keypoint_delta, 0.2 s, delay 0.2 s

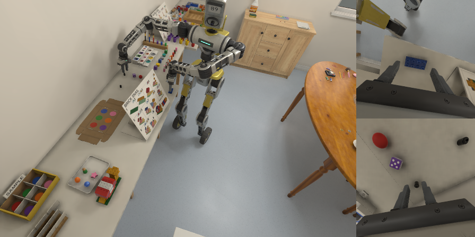R -351 1053 1472, 0 100 -1, -56 0 -83, 32. L 50 1065 1314, 0 100 0, -19 0 -98, 79. Base. Camera 1892, 7 74 67, 100 -10 0

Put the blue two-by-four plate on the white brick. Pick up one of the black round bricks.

R490511507499501501499501501 L500500499500501501500501501 B500500500
